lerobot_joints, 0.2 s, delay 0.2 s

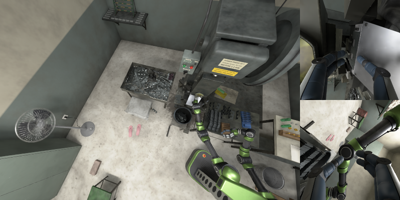R joints -39 55 77 42 -109 -103, 428 314 862, -75 58 -32, -56 -30 77, 30, tips 0 -24 145, 12 23 147, -12 23 147. L joints 50 60 59 17 -91 -27, 685 792 810, 90 30 -31, -29 -12 -95, 28, tips 0 26 148, 12 -19 147, -12 -19 147. Torso joints 230. Base. Camera -38 898 2167, 21 27 -94, 61 -79 -9
{"right_j1.pos": -38.9, "right_j2.pos": 55.0, "right_j3.pos": 77.3, "right_j4.pos": 41.7, "right_j5.pos": -109.0, "right_j6.pos": -102.6, "right_grip.pos": 24, "right_thumb_x.pos": 0.0, "right_thumb_y.pos": -24.0, "right_thumb_z.pos": 145.4, "right_index_x.pos": 11.5, "right_index_y.pos": 23.0, "right_index_z.pos": 146.6, "right_middle_x.pos": -11.5, "right_middle_y.pos": 22.7, "right_middle_z.pos": 146.7, "left_j1.pos": 50.4, "left_j2.pos": 60.0, "left_j3.pos": 59.0, "left_j4.pos": 17.2, "left_j5.pos": -91.3, "left_j6.pos": -26.5, "left_grip.pos": 23, "left_thumb_x.pos": 0.0, "left_thumb_y.pos": 26.3, "left_thumb_z.pos": 148.1, "left_index_x.pos": 11.5, "left_index_y.pos": -19.3, "left_index_z.pos": 147.5, "left_middle_x.pos": -11.5, "left_middle_y.pos": -19.2, "left_middle_z.pos": 147.4, "t1.pos": 230.3, "forward.pos": 0.0, "left.pos": 0.0, "turn_left.pos": 0.0}

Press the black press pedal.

{"right_j1.pos": -38.9, "right_j2.pos": 55.0, "right_j3.pos": 77.0, "right_j4.pos": 41.7, "right_j5.pos": -108.9, "right_j6.pos": -102.6, "right_grip.pos": 24, "right_thumb_x.pos": 0.0, "right_thumb_y.pos": -23.6, "right_thumb_z.pos": 145.6, "right_index_x.pos": 11.5, "right_index_y.pos": 23.1, "right_index_z.pos": 146.5, "right_middle_x.pos": -11.5, "right_middle_y.pos": 23.2, "right_middle_z.pos": 146.6, "left_j1.pos": 53.4, "left_j2.pos": 51.9, "left_j3.pos": 77.5, "left_j4.pos": 19.0, "left_j5.pos": -101.2, "left_j6.pos": -27.2, "left_grip.pos": 11, "left_thumb_x.pos": 0.0, "left_thumb_y.pos": 15.7, "left_thumb_z.pos": 145.1, "left_index_x.pos": 11.5, "left_index_y.pos": -15.2, "left_index_z.pos": 146.7, "left_middle_x.pos": -11.5, "left_middle_y.pos": -15.2, "left_middle_z.pos": 146.4, "t1.pos": 230.3, "forward.pos": 0.0, "left.pos": 0.0, "turn_left.pos": 0.0}
